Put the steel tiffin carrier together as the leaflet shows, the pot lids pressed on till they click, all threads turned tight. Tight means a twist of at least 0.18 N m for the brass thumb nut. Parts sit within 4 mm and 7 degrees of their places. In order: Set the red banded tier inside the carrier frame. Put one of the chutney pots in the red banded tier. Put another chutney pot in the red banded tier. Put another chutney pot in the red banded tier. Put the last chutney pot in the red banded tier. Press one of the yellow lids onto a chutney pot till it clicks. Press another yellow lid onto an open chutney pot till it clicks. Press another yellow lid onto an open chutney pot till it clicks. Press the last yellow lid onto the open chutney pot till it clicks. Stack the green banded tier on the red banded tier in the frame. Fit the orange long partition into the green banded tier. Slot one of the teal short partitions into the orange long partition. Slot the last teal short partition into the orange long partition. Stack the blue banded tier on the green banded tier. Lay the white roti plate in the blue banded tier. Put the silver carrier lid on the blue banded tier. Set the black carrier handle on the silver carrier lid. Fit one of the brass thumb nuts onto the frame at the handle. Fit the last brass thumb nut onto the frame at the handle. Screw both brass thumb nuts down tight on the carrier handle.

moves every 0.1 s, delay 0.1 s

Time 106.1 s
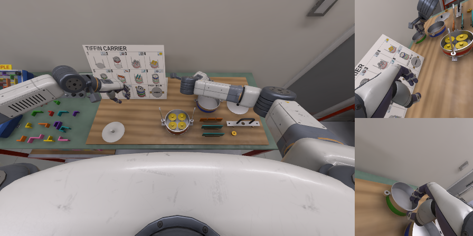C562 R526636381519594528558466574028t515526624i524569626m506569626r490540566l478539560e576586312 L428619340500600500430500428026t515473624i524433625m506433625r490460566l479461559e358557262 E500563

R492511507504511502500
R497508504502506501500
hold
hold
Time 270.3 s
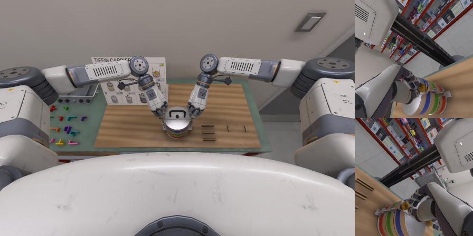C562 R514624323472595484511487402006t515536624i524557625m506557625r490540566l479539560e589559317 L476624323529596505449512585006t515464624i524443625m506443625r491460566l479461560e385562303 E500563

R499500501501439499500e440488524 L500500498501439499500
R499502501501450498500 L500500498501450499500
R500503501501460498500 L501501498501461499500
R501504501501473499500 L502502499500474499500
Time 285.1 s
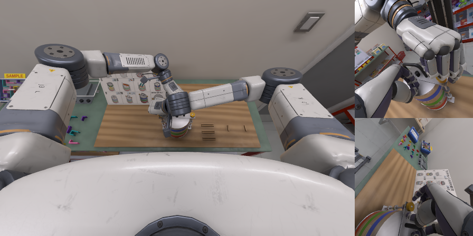C562 R475628323507596527403500526022t515521625i515572626m506544574r490540566l479539560e576572320 L491631336502598479430516569000t516454621i523446624m506448621r490457556l478458551e416557323 E500563

Lt500498499i499503499m500501501
Lt500501500i499502499m500499502
Lt499502501i500501500
hold
R499501504 Lt500498500i499502499m500500502
R499502506 Lt500499500
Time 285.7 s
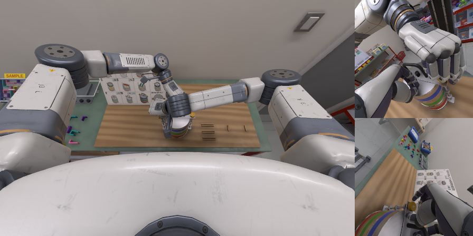C562 R475629323507596527403500526022t515521625i515572626m506544574r490540566l479539560e576573320 L491631336502598479429516569000t516454621i523446624m506448621r490457556l478458551e416557323 E500563

R499502506
Lt500499500
Lt500497499i499504499m500501501
Lt500496499m500502501
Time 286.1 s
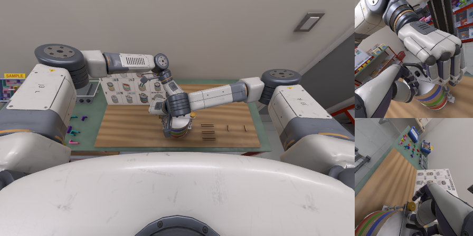C562 R475629324507596527403500526022t515521625i515572626m506544574r490540566l479539560e576572320 L491631336502598479429516569000t516454621i523446624m506448621r490457556l478458551e416557323 E500563

hold
Rt500507500i500494500
R500502503 Lt500497499m500501501
Rt500506500i500494500 Lt500498499
Rt500506500i500494500 Lt500499500i500503499
R500502504t500500499i500494500 Lm500500502
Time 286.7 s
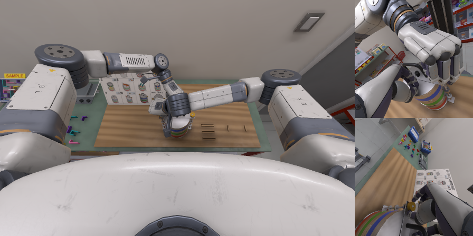C562 R475629324507596527403500526013t514527625i515566626m506544574r490540566l479539560e576572320 L491631336502598479429516569000t516454621i523446624m506448621r490457556l478458551e416557323 E500563

R500502504t501503499i500496499 Lt500498499i499504499m500501501
Rt502511497i502489497m500500498r500500498l500500498
Rt502518495i503485494m500500497r500500497l501500497
Ri502485495m500500497 Lt500497499
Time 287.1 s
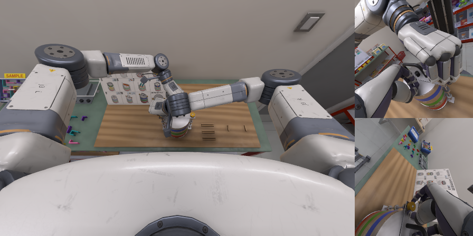C562 R475629324507596527403500526010t515528624i516564626m506544573r490540564l479539558e576572320 L491631336502598479429516569000t516454620i523446624m506448621r490457556l478458551e416557323 E500563

Rt501514496i501486496m500500497r500500497l501501497 Lt500495499i499504499m500501501
Rt501510498i501490498m500500497r500500497
R500501503499503500500m500500497l500500498
R500501503499510501500m500500497r500500497l500500498 Lt500497499
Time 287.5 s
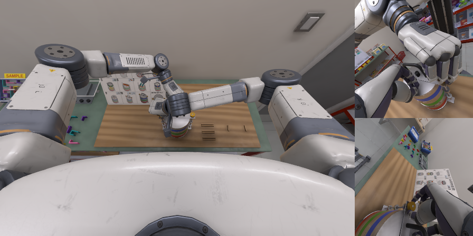C562 R475629324507596527403500526011t515529624i515564626m506544569r491540561l479540555e576572320 L491631336502598479429516569000t516454621i523446624m506448621r490457556l478458551e416557323 E500563

R499502503500516501500i501489497m500500497l500500498 Lt500499500i499503499m500500502
R499502503500520500500 Lt500500501
R499502504500521500500t502512497i501487496m500500497r499501498l500501498 Lt500501500i500502499
R499502504500521500500t503514496i502486495m500500497 Li500502500
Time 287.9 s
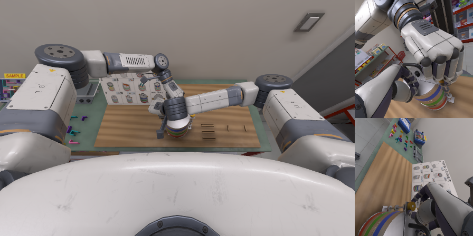C562 R475629324513596524413499549011t514529624i515564626m506544566r490540558l479540553e572578319 L491631336502598479429516569000t516453621i523446624m506448621r490457556l478458551e416557323 E500563

R499501504500520500500t503515496i502485495e481510500 L497518500t500502501m500499502
R499501503500520499500t504518495i503483494m500501498r500501499l500501499 Lt500499500i499503499m500500502
R498501503499520499500t504520494i503482494 Lt500497499
R498501503499521500500t505522493i504480493r500501499 Lt500498500
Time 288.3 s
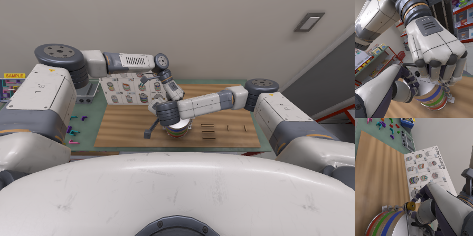C562 R475629324519596520429500570010t513529624i515563625m506545562r490542557l478542551e564582318 L491631336502598479429516569000t516454621i523446624m506448621r490457556l478458551e416556323 E500563

R499501503500521500500r500502499
R499502503500520500500 Lt500497499m500501501
R498502504500520500500
R498502504499520500500e478507497
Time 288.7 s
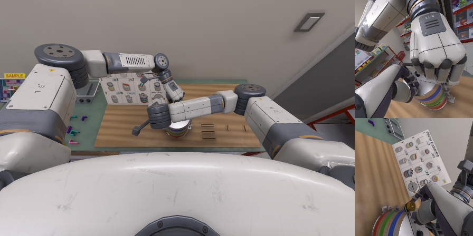C562 R475629324523596514451499587010t512528624i518562625m506545562r490543556l478542551e557587317 L491631336502598479429516569000t516454620i523446624m506448621r490457556l478458551e416556323 E500563

R499502504499521499500t508523492i501481493
R499502504499521499500 Lt500496499i499504499
R500502504499521499500
R500502504500520499500e481505496
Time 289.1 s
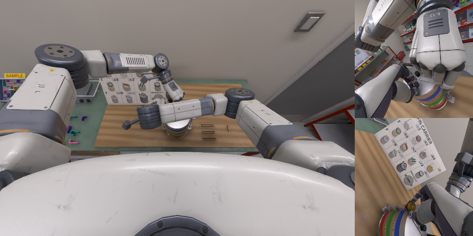C562 R474629324526596507476500597010t513529624i516562625m506545562r490543556l478542551e549590315 L491631336502598479429516569000t516454621i523446624m506448621r490457556l478458551e416557323 E500563

R500501504500518500500e483494502
R499501504500513500500e487485508
R499501504499509500500t507518495i501485495e490479511
R500502503499507500500t507511498i500492498e492480510 Lt500498499
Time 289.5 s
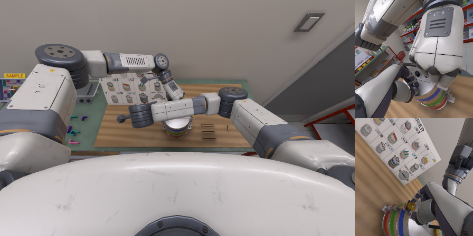C562 R474629324527596502495499600010t514529624i516563625m506545562r490543556l478542551e544586317 L491631336501598479429516569000t516454621i523446624m506448621r490457556l478458551e416557323 E500563

R500502503499507500500e493483508
R500502503500507500500t505511497e493486506
R500501504500509500500t503512497i502489497e491484506 Lt500497499
R500502504500513500500t502514496i502487496e487478507 Lt500495499
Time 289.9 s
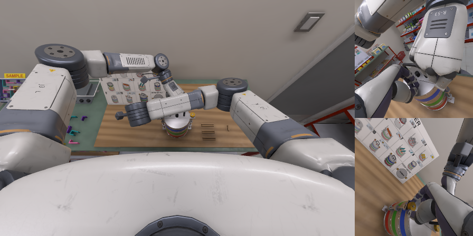C562 R474629324527596499505499600010t517529625i515564626m506545562r490543556l478542551e541580320 L491631336501598479429516569000t516454620i523446624m506448621r490457556l478458551e416557323 E500563

R500501504499518500500t502517495i502484495e483473508 Li499504499m500501501
R500501504499521500500t503516495i502485495e481474506 L496519501
R500501504500518499500t503510497i501491497e484480504 Lt500497499i499504499
R500501504500511500500e491488502 Lt500498499i499503499m500501501
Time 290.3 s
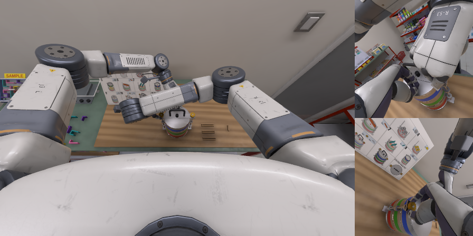C562 R474629324526596493529499596010t516529624i515563625m506545562r490543556l478542551e535571322 L491631336502598478429516569000t516454621i523446624m506448621r490457556l478458551e416557323 E500563

Rt503511497i501490497 Lt500499500m500500502
Rt503513497i502488497
Rt503516496i502486496 Lt500498500m500501502
R500501503t503514496i502487496
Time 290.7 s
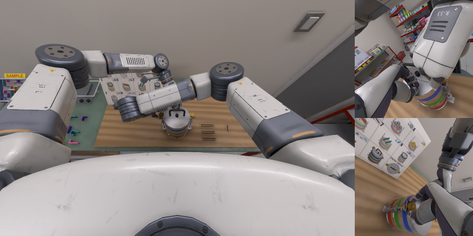C562 R474629325525596492533499595010t516529624i515563625m506545562r490543556l478542551e534569322 L491631336502598479429516569000t516454621i523446624m506448621r490457556l478458551e416557323 E500563

R500501503499501499500t501506499i500495499
R500501502499502499500t500499500i500501500 Lt500499500m500500502
R500501502499503499500t500497500i500503500e497497500
R500501502499503500500t500495500i500504500e498495501 Lt500501500i500502499
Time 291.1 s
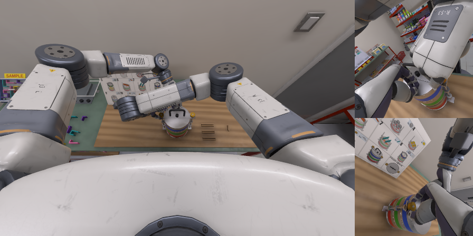C562 R474629324526596491534500594012t515528625i515565626m506545562r490543556l478542551e533569322 L491631336502598479430516569000t516453621i523446624m506448621r490457556l478458551e416557323 E500563

R500501503499503500500t500493500i500507500m500499504r500498504l500499503e498496501
Rm500498507r500499503e498499500
R500502503499487500500i500503500m500498508r500498506l501498506e508503501 Lt500497499i499504499m500501501
R500502502500467500500t500499500m500500506r500500504e523511501 Lt501491497i499507498m500504500
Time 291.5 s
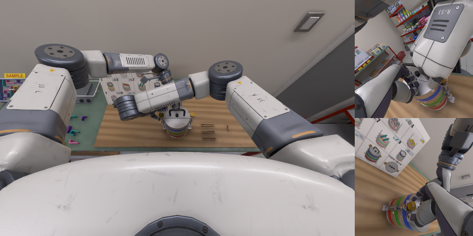C562 R474629324526596490536500593021t515522625i515572626m506543568r490542559l478541554e532568322 L491631336502598479429516569000t516454620i523446624m506448621r490457556l478458551e416557323 E500563

R501502501500453500500m500501505r500500504l500500503e536519500 Lt501490496i498507498
R501501500500449500500m500500502r500500502l500500502e541511502
R500501501500449500500m500500502r500500502 Lt501493498i499505499m500502501
R500501501500449500500 Lt501495498i499504499m500501501
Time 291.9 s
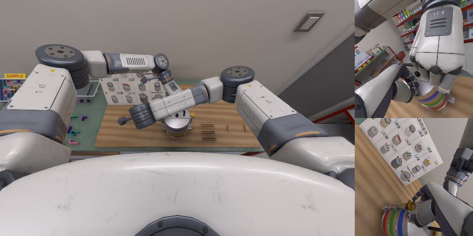C562 R474629324527596509469500595022t515521625i515572626m506543573r490541564l478539559e547571324 L491631336502598479429516569000t516453620i523447624m506449621r490457556l478458551e416557323 E500563

R501502501499449500500r500499501l500500501e545472507 Lt500497499i499503499m500500502
R502502501499449500500r500499501 Lt500500501i499502500m500499502
R503501501499449500500 Lt500501501i500501500
R503501502499450501500r500500501e540468499 Lm500498503
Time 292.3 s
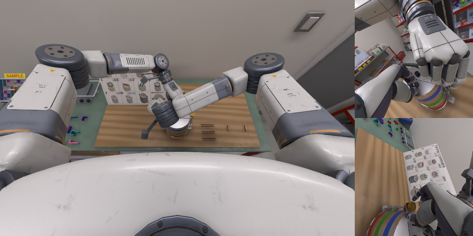C562 R474629324518596523421501562022t515521625i515572626m506543574r490540565l478539559e560564326 L491631336502598479429516569000t516453621i523446624m506449621r490457556l478458551e416557323 E500563

R502501503499464501500 Lt500503501
Lt500504501m500498503
Lt500503501
R500502504499500500500 Lt500501501
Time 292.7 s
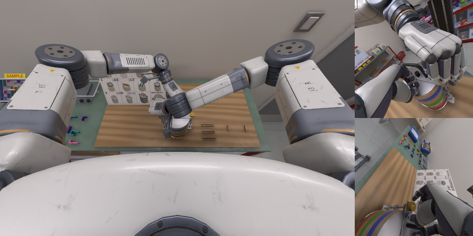C562 R475629324508596528403500526022t515521625i515572626m506543574r490541566l478539559e570555325 L491631336502598479429516569000t516454620i523447624m506449621r490457556l478458551e416557323 E500563

Lt500498500i499502500m500499502
Lt500497499i499503499
Rt500506500i500494500 Lm500500502
R500502504499501501500 Lt500498500i499502500
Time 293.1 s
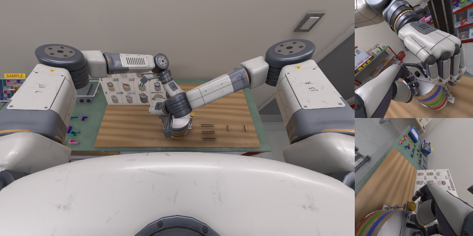C562 R475629324508596528403500526020t515522625i515571626m506543574r490541566l478539559e571555325 L491631336502598479429516569000t516454620i523447624m506449621r490457556l478458551e416557323 E500563

Rt500506500i500494500
Rt500505500i500494500
R499502504499500500500t500505500i500494500 Lt500499500m500499502
Rt500505500i500499500 Lt500501500m500498502
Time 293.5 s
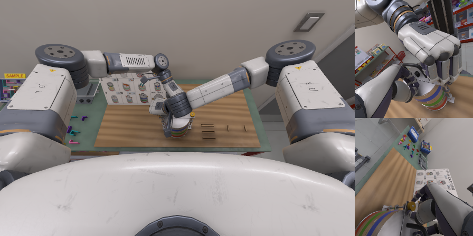C562 R475629324507596527404500526012t515528625i515565626m506543574r490541566l478539559e571555325 L491631336502598479429516569000t516454621i523447624m506449621r490457556l478458551e416557323 E500563

R500502504t501504499i501494499 Lt500502501i500501500
Rt501513496i502487496m500500498r500500498l501500498 Lt500503501i501500500m501497503
Rt502520493i503479492m500500497r500500497 Lt500502501i500501500
Rt502517495i503482494m500500497l501500497 Lm500498503
Rt501510497i502489497m500500497r500500497 Lt500500501
R500502503m500500497r500500497l501500498 Lt500499500m500499502
R500503503m500500497r500500497l500500498
Rm500500497r500500497l500500498 Lt500500501m500498502
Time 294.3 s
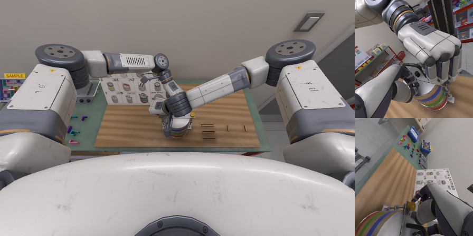C562 R475629324507596527404500526010t515529624i515563626m507543569r490540561l479539556e571555325 L491631336502598479429516569000t516454621i523447624m506449621r490457556l478458551e416557323 E500563

Rt501512497i502487496m500500497l500500498 Lt500501501
Rt501514496i502485495m500500497r500501497l500501498
Rt501517495i502483494m500500497l500501498 Lt500502501i500501500
Rt501520494i503480493m500501498 Lt500503501m501498503
R500502503499506500500t502522493i504478492m500501498r499501499l500501499
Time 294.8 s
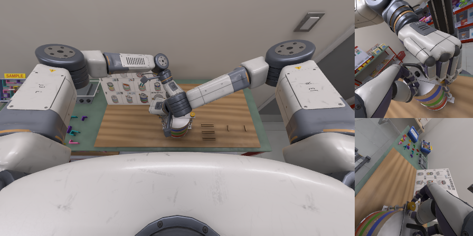C562 R475629324507596527404500526009t515529624i515563626m507544564r491541557l479540552e571555325 L491631336502598479429516569000t516454621i523447624m506449621r490457556l478458551e416557323 E500563

R500502503499513500500l500501499
R499502503500519500500m500501499r499501499
R500502503500520500500r500501499 Lt499501501
R500502504500521500500
